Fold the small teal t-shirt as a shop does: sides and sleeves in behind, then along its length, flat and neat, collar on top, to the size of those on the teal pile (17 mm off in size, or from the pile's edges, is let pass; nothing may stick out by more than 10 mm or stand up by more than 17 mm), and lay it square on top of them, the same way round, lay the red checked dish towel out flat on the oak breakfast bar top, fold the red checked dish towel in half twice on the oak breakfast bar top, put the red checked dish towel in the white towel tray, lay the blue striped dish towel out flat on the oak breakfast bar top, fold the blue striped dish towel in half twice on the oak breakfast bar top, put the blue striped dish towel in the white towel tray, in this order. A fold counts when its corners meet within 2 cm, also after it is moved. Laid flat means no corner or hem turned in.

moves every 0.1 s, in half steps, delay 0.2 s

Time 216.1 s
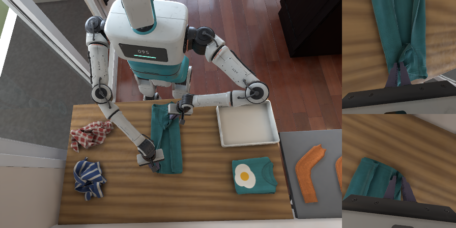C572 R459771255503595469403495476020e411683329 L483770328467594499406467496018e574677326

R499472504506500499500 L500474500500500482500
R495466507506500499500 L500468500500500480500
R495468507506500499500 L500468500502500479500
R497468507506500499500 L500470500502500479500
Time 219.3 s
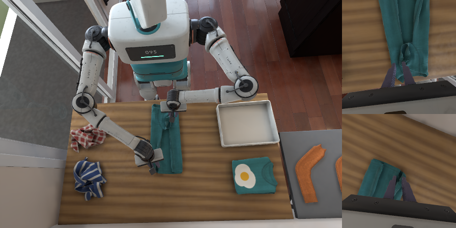C572 R461760257507597477403500474020e398672315 L485760329493600500400493495022e561669327

R492502502 L496500499500502500500
hold
R500500500
hold
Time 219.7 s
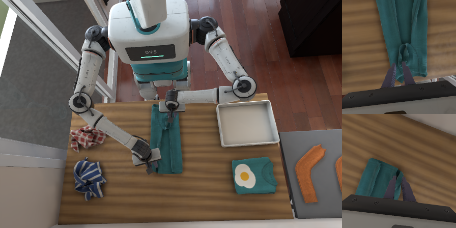C572 R458760257506597476403500475020e396672315 L483760328493600500400493496022e559669326

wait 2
R497504521501508496496 L476504501499506494496
R491510541503516493492 L449510503499510488491
R486512546504518491500 L440512505501512485500
R490510547504516491489 L442510505499514486487
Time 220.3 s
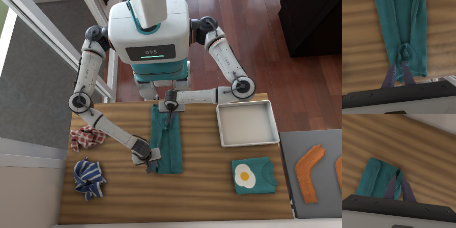C572 R458761260507597477402502480020e392672316 L480760328496600499400496499022e550669323

R492510547505516493500 L444510504499514486500
R490510547505518493500 L444510504499512486500
R490512547504518491500 L443510502499512486500
R492512545502516491500 L448514504499512488500
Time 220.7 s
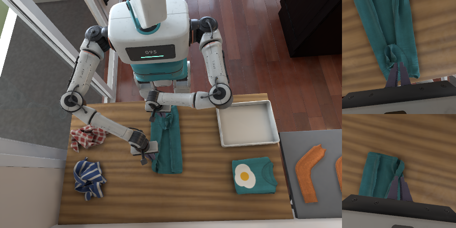C572 R456763269510597478401508491008e386672317 L468763329506600499401506508008e534671319

R494522528503510495500 L468524503499508494500
R498534509502502500503 L490534500498502498503
R502540500500500502503 L500538498500500500503
R502538500500500502506 L502536500500500502513
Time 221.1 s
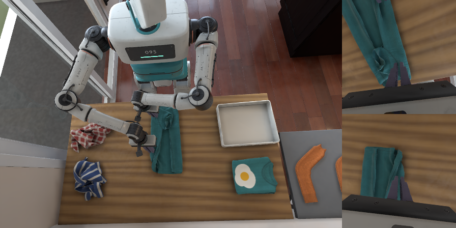C572 R454766278513597478401514503008e380673319 L458766330515599498402515516008e517674319

R504522499501502506500 L508522500500498510500
R510506498500504510513 L516506498502496516528
R512502499500506510500 L522502497503498514500
R512502499499504506523 L520502496502500510533
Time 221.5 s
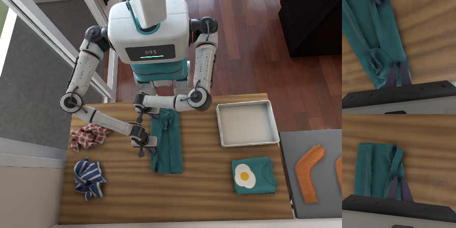C572 R455773278509597479401510504011e386677318 L459773330511599498402511515013e522678319

R510502498499502504500 L518502498501500506500
R510500498501502504510 L520500498500498502517
R512500499 L522500497500498502500
R512500499500500502511 L520502498500500502518
